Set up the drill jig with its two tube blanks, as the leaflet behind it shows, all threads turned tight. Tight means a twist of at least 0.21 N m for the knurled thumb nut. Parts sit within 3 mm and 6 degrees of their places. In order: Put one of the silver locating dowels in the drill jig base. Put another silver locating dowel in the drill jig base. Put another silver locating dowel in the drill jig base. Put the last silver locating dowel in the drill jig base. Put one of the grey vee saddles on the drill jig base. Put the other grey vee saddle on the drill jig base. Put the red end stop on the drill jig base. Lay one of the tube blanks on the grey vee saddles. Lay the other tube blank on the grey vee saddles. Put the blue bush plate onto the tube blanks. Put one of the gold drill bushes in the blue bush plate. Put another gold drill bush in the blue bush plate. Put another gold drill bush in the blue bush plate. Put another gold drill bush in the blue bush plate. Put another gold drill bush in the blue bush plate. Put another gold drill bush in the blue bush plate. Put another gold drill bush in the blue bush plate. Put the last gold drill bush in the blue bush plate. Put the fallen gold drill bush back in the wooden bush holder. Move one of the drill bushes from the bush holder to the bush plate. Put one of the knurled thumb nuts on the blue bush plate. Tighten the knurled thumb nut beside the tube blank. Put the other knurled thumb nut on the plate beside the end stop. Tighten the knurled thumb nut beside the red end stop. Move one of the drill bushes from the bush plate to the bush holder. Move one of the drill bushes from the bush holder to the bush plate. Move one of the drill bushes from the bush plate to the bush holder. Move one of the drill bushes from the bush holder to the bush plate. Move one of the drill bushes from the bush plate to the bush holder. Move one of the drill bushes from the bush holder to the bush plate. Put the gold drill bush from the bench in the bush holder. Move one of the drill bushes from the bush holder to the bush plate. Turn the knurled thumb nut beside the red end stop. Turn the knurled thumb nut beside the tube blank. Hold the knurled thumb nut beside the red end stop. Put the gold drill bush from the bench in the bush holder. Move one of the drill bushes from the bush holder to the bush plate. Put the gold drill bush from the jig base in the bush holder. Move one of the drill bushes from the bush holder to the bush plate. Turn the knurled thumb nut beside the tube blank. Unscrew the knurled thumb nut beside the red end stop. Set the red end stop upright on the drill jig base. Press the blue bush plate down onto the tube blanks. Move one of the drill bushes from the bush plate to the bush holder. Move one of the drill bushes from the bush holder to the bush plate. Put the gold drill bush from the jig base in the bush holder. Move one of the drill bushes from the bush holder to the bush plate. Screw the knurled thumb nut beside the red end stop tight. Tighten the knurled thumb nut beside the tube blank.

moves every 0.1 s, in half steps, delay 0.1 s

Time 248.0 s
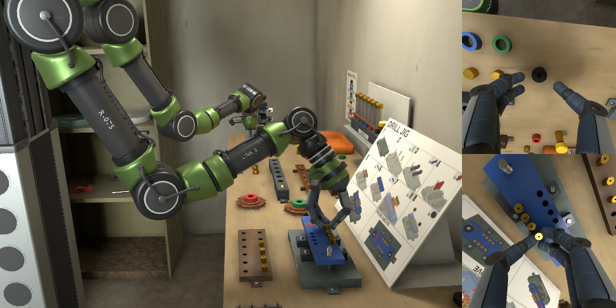C517 R552612475498600499412499548002t500488644i512511647m488504645e458579454 L516619662501600500501500600045t500532645i512469647m488469647e454574585

hold
hold
R499498498
hold
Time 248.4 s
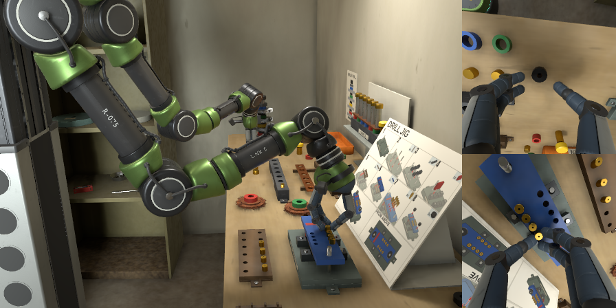C517 R552613474492600503412492547002t500488644i512511647m488504645e462578454 L517619662501600500501500600045t500532645i512469647m488469647e454574585

hold
hold
R499502498
R497506499
hold
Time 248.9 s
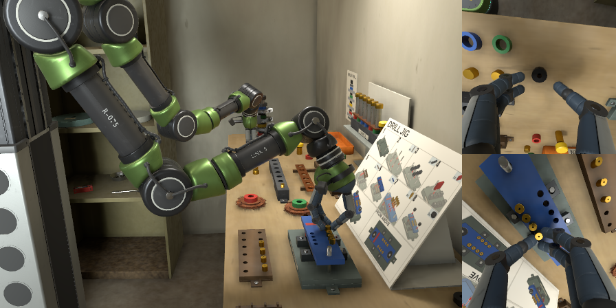C517 R552613474492600503412491547002t500488644i512511647m488504645e462578454 L517619662501600500501500600045t500532645i512469647m488469647e454574585

hold
hold
hold
Rt500502500i500495498
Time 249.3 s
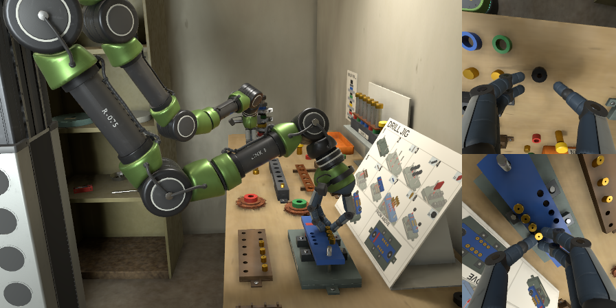C517 R552613474492600503412491547002t500488644i512511647m488504645e462578454 L517619662501600500501500600045t500532645i512469647m488469647e454574585

Rt500501500i500498499
Rt500499500i500501500m500501500
Rt500498499i500502500m500503500
Rt500497500i500503500m500504500
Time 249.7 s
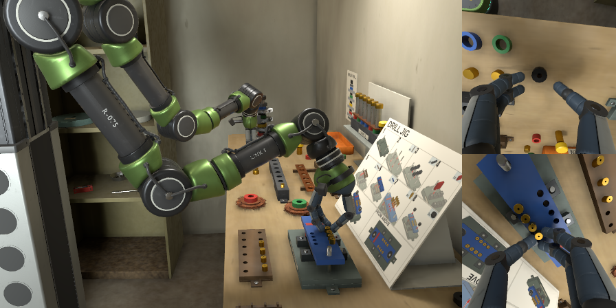C517 R552613474492600503412491547004t500487645i512513647m488505645e462578454 L517619662501600500501500600045t500532645i512469647m488469647e454574585

Rt500496500i500504500m500505500
Rt500495501i500504500m500509501
Rt500497501i500503500m500509502
hold
